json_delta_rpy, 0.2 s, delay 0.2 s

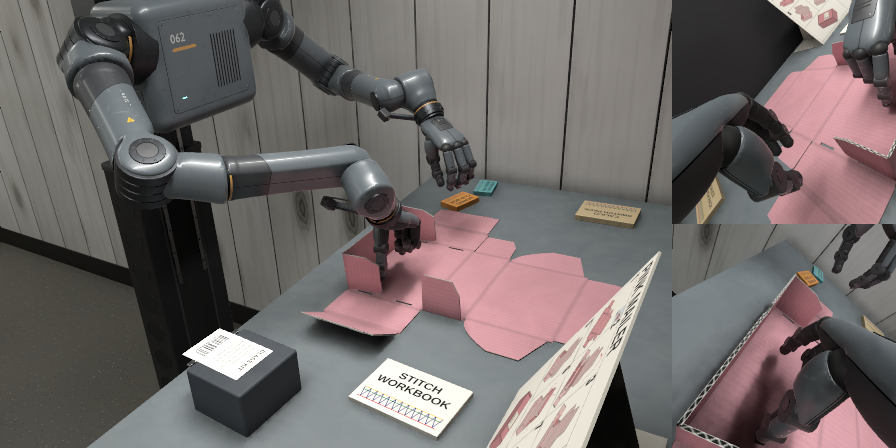R 528 27 37, 0 1 -100, -4 100 1, 59, tips 17 -5 124, 28 97 125, 6 44 75, -13 40 67. L 531 242 122, 16 -8 -98, -88 45 -17, 29, tips 17 -24 124, 26 -69 125, 6 -69 125, -15 -70 121. Base. Camera 1089 -874 627, -55 72 -43, 81 58 -8

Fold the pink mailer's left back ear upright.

{"right": {"position": {"x": 5.3, "y": 2.2, "z": -0.8}, "grip": 0.71, "thumb": {"thumb_x": -0.1, "thumb_y": -1.6, "thumb_z": -0.2}, "index": {"index_x": 0.3, "index_y": 2.0, "index_z": -1.1}}}
